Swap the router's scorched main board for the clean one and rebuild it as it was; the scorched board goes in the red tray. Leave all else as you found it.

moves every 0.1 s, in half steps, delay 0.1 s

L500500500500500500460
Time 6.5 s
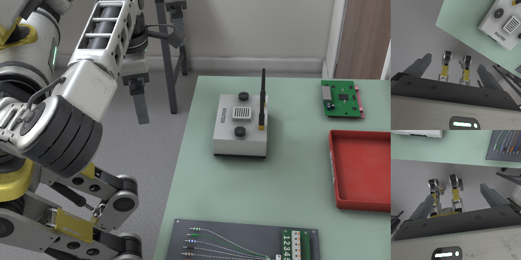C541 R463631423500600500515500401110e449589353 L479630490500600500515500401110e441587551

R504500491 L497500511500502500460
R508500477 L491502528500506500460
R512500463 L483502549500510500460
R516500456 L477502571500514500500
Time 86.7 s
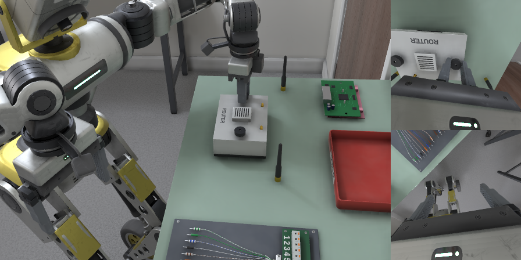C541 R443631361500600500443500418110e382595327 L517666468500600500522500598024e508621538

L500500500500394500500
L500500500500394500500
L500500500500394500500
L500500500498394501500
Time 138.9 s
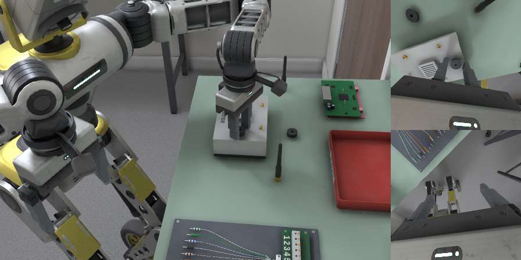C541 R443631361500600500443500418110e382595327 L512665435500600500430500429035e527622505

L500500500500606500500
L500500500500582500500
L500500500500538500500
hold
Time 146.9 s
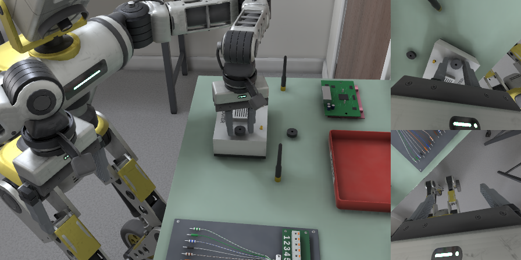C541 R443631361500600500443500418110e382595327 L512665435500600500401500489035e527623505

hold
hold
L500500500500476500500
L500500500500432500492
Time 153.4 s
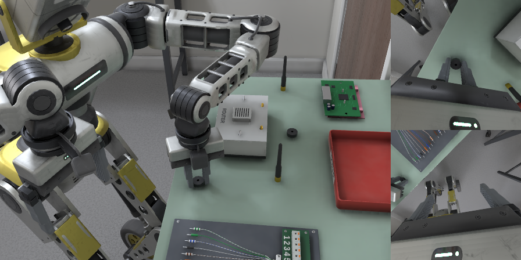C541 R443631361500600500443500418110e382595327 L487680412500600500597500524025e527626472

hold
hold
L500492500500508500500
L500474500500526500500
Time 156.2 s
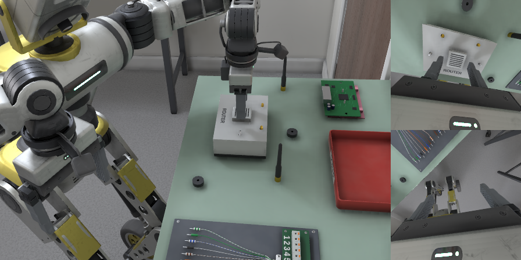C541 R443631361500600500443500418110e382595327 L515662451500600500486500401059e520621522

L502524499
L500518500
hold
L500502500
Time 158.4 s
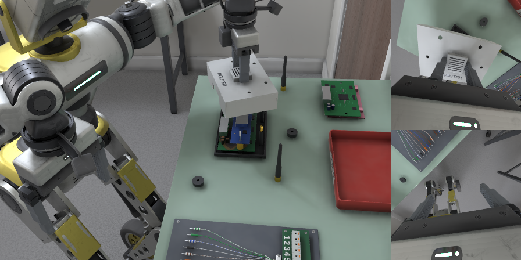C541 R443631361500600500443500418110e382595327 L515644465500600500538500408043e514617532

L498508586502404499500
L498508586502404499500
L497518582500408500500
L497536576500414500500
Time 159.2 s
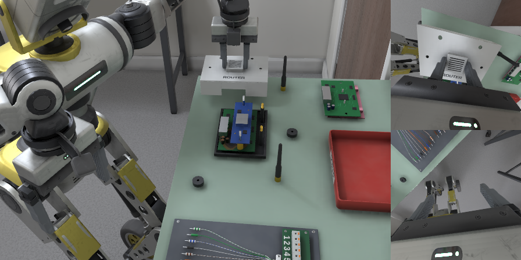C541 R443631361500600500443500418110e382595327 L514660492499600500599501485043e486622555

L500538500
L500522500
L500512500
L499506498
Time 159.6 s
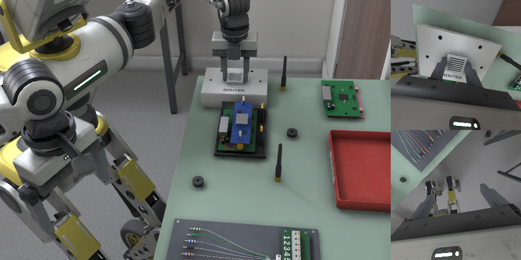C541 R443631361500600500443500418110e382595327 L514669492500600500599500485043e483621556

hold
L500502500
hold
hold
L500500500500500500500
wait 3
L500500500500500500515
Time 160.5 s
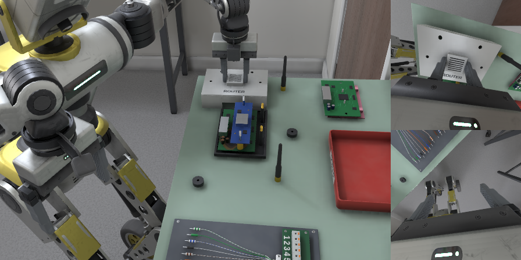C541 R443631361500600500443500418110e382595327 L514669492500600500599500485043e483621556

hold
hold
hold
L500494500
L499476498500502500500
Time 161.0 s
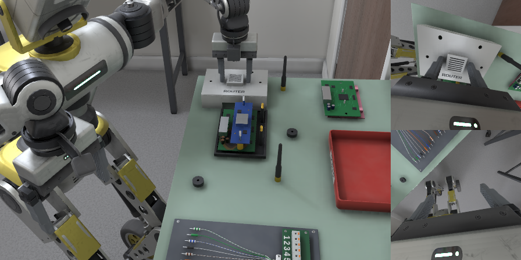C541 R443631361500600500443500418110e382595327 L514669492500600500599500485058e483621556

L500464485500516500500
L502462458500544500500
L503468432500570500500
L503480418500586500500
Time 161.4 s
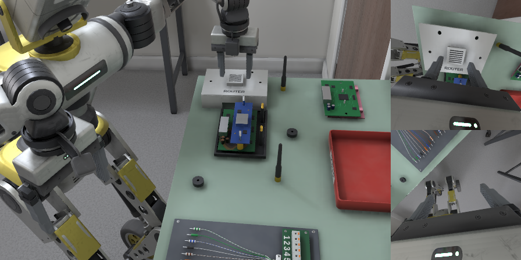C541 R443631361500600500443500418110e382595327 L514663487500600500595500469058e489621554

L502492414500592500500
L502498412500594500500
L503498412500592500500e574492418
L503498416500588500500
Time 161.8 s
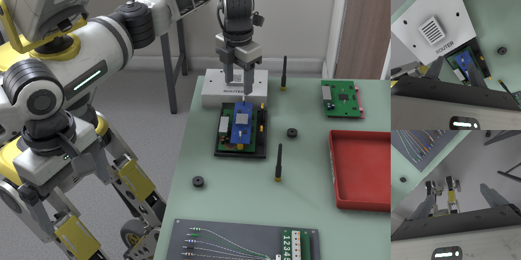C541 R443631361500600500443500418110e382595327 L514660469500600500554500416058e508620539

L502498429500578500500
L501502452498558501500
L500506471498538501500
L502508485500524500500
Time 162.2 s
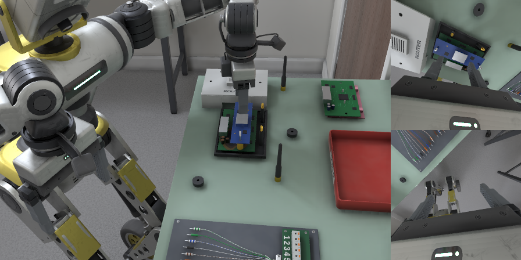C541 R443631361500600500443500418110e382595327 L515660453500600501499501400058e519619524

L502508493500514500500
L500506500500508500500
hold
hold
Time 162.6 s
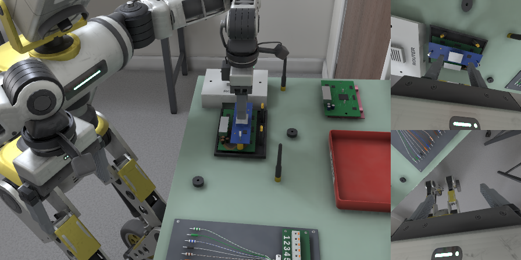C541 R443631361500600500443500418110e382595327 L515661451500600500486500401058e520620522

hold
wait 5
L500516500499502498494
L500530500
L500536500498500501500
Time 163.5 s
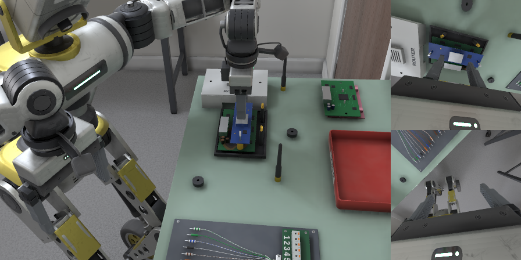C541 R443631361500600500443500418110e382595327 L515664451501600500485500401052e520621522

L500532500
L500524500
L500516500
L500508500
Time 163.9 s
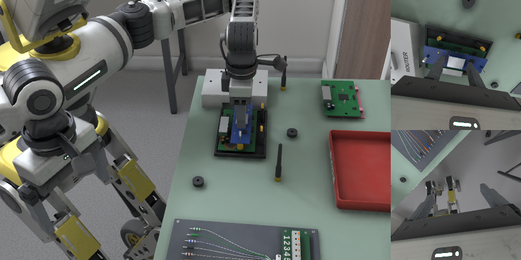C541 R443631361500600500443500418110e382595327 L515669451500600500485500401052e519623523

L500502500
hold
hold
L500500500500500500480
hold
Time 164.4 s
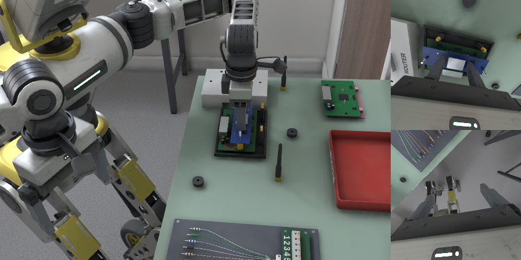C541 R443631361500600500443500418110e382595327 L515670451500600500485500401051e519623523

hold
L500500500500500500492
L500490500
L500470500
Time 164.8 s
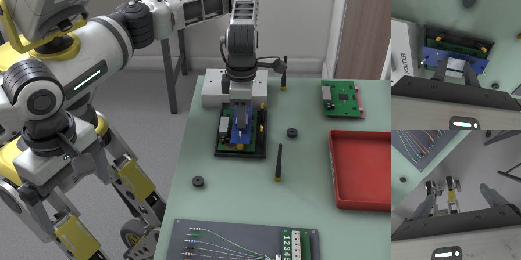C541 R443631361500600500443500418110e382595327 L515670451500600500485500401037e519623523

L499454498
Re500500500 L498444499e504476493
L481454491e508476483
L452480479
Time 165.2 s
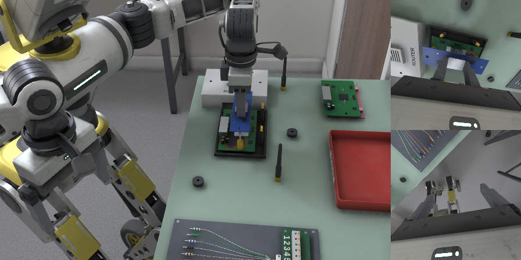C541 R443631361500600500443500418110e382595327 L513659450500600499485499401037e520619521

L428508467
L414530462
L417550464
L426562467501500502500
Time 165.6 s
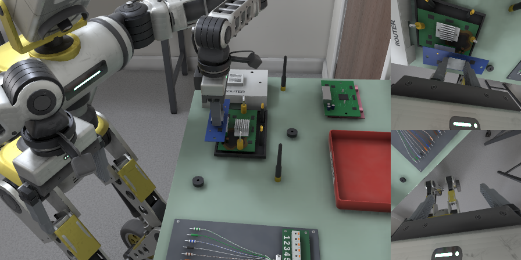C541 R443631361500600500443500418110e382595327 L498663444501600500485500401037e524619512

L445564476
L474560489e503526476
L495546497e499518498
L502530499
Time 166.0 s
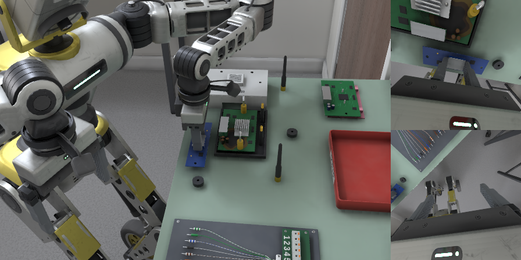C541 R443631361500600500443500418110e382595327 L489677440500600500485500401037e527625500

L502516499
L500508500
L501504502
hold
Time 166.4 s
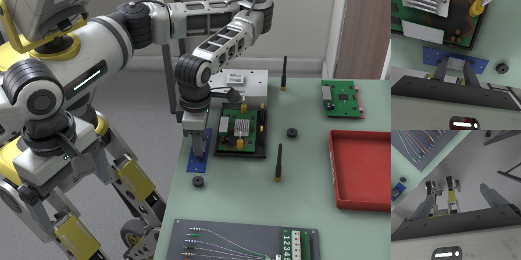C541 R443631361500600500443500418110e382595327 L489680440500600500485500401037e527627501

hold
hold
L500502500500500500515
hold
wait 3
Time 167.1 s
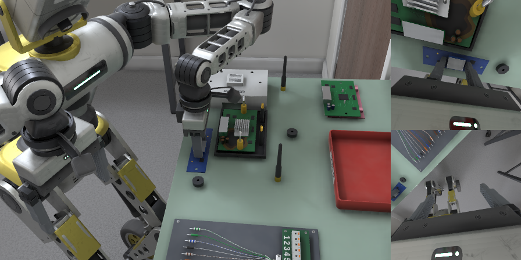C541 R443631361500600500443500418110e382595327 L489680440500600500485500401052e527627501

hold
L500488500
L501466502
L515450514
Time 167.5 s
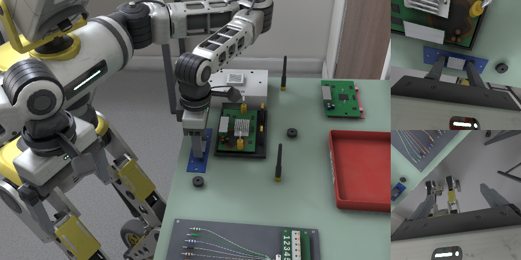C541 R443631361500600500443500418110e382595327 L489677440500600500485500401052e527625501

L537442535
L556448557
L568460568
L573468572
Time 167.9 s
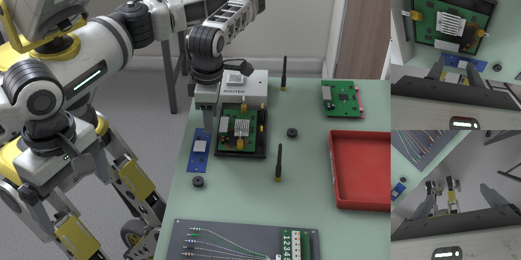C541 R443631361500600500443500418110e382595327 L498667449500600499485499401052e524621514

L575472572
L565476565
L550482550
L535492534
